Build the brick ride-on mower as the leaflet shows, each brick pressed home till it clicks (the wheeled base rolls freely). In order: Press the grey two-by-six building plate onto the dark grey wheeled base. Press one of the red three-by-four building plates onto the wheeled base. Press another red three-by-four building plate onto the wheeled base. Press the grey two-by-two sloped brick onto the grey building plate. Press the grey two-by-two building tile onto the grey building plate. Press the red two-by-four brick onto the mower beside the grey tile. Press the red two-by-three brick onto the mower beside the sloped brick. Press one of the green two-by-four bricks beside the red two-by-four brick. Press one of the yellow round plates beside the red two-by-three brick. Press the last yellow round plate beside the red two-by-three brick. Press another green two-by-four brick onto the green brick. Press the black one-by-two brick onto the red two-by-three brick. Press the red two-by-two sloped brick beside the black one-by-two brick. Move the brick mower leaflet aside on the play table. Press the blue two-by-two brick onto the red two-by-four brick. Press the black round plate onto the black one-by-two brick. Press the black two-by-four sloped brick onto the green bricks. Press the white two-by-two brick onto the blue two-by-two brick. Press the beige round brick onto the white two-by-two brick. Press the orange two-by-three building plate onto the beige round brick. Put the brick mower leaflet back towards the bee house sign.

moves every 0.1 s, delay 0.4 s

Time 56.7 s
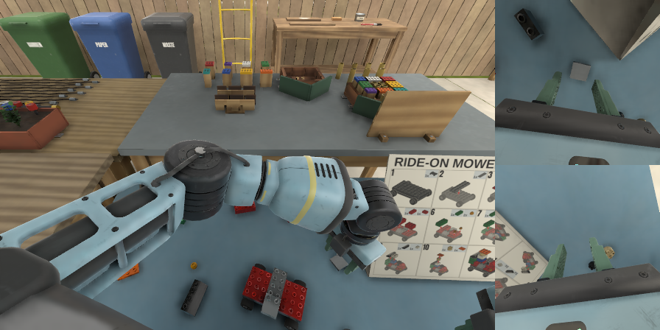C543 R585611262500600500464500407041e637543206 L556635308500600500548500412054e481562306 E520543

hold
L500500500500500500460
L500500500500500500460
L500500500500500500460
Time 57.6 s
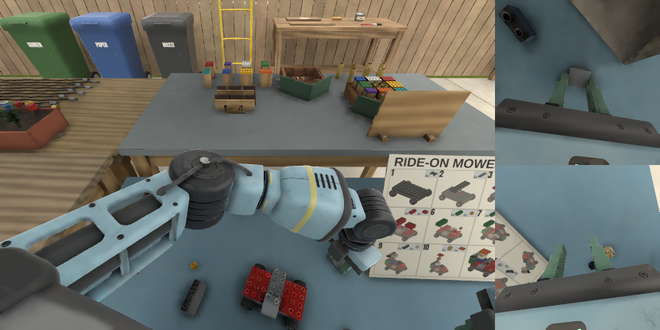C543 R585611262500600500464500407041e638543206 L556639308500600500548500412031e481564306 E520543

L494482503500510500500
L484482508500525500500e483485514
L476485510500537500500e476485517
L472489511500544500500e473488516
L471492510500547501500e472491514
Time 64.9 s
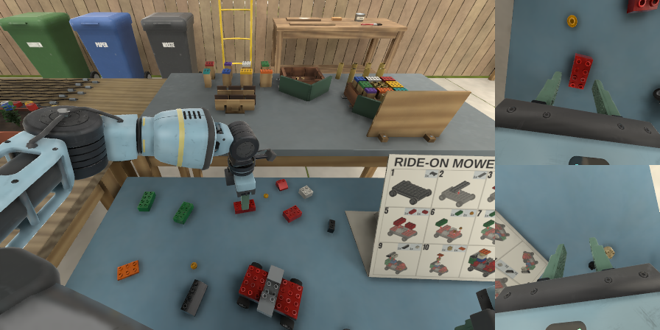C543 R585611262500600500464500407041e637543207 L496630351500600500522500402054e428553321 E520543

L501509500
hold
L500500500
hold
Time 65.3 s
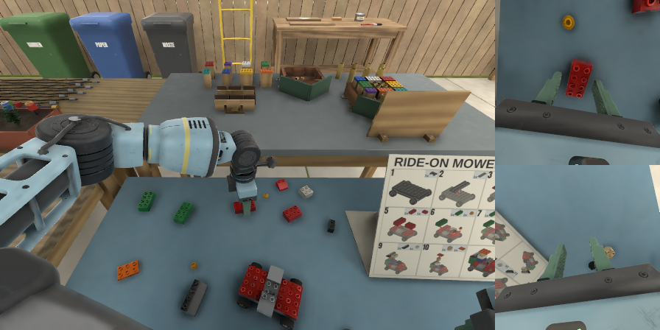C543 R585611262500600500464500407041e638543206 L497637350500600500521500402054e430557320 E520543

L499500500500500500460
L500500500500500500460
L500500500500500500460
L500500500500500500461
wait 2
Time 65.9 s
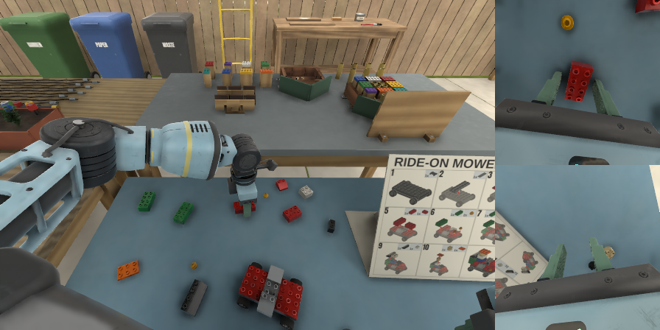C543 R585611262500600500464500407041e638543207 L497638350500600500521500402039e430558320 E520543

L500498499500501500500
L498493497500503500500
L493488491500508500500
L481487476500522500500e474487499
L471488461500535500500e462485496
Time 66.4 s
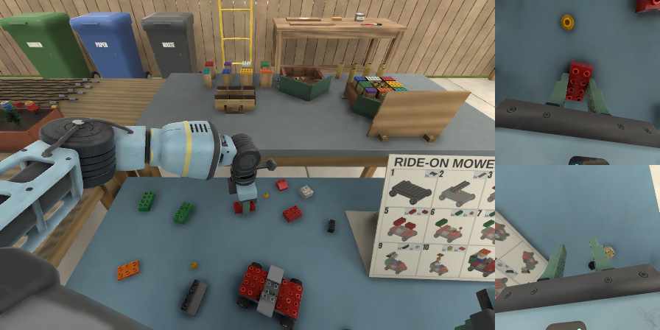C543 R585611262500600500464500407041e638543206 L497638350500600500521500402031e430558320 E520543

L468488452500543500500e459487493
L472488450500546501500e465488492
L480488450499548501500
L489488452499548501500
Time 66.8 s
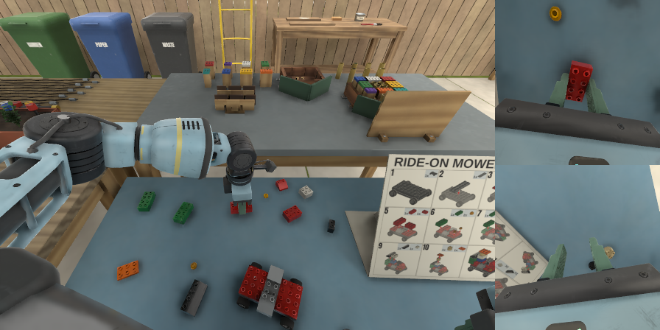C543 R585611262500600500464500407041e637543206 L491633343500600501498501400031e419552319 E520543

L501488454500548501500
L514488457500547500500e515492505
L530488460500547500500e534489511
L542488463500546500500
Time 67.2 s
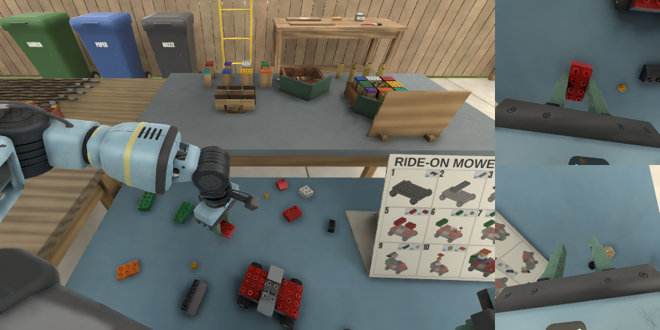C543 R585611262500600500464500407041e638543206 L481627319500600500428500431031e407548316 E520543

L547489466500543501500
L545490471500538500500
L532496479499527500500
L518501489499514500500
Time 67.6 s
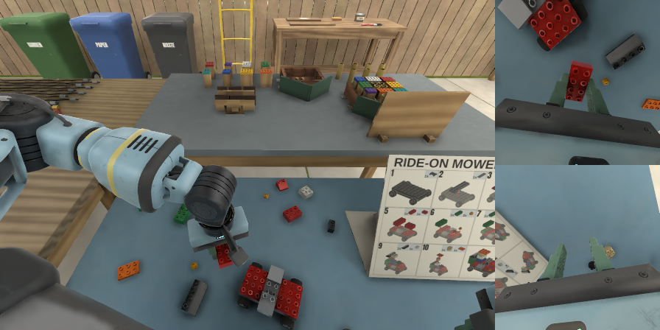C543 R585611262500600500464500407041e638543207 L490622303500600501401500486031e421545320 E520543

L507503496500506499500
hold
L499500500
hold
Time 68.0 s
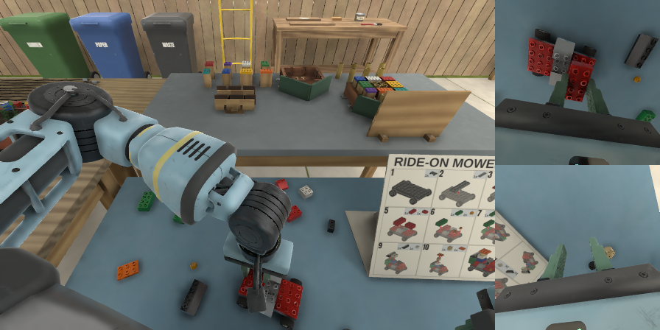C543 R585611262500600500464500407041e637543207 L506619292499600500406499535031e438544322 E520543

L499501501
L495504503
L492508505
L494512503
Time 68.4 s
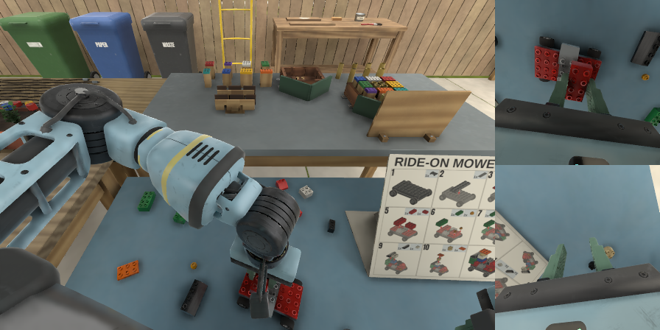C543 R585611262500600500464500407041e637543206 L507620292500600500407500537031e438545322 E520543

L498513501e500504500
L500510500
L501505500
L501503500
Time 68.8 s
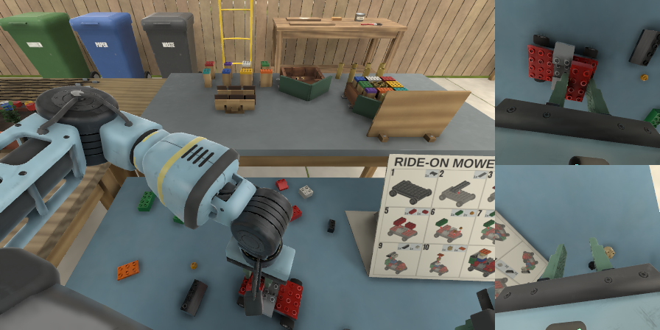C543 R585611262500600500464500407041e638543206 L505624293500600500407500537031e436547322 E520543

L501502500
L501502499
hold
L500502500
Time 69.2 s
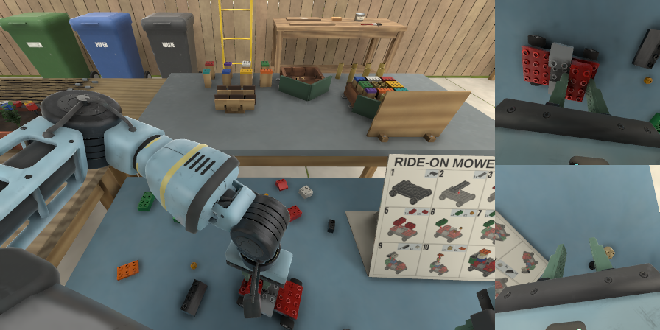C543 R585611262500600500464500407041e638543206 L505626293500600500407500537031e437547322 E520543

L500502500
L500501499
L499501498
L499502498
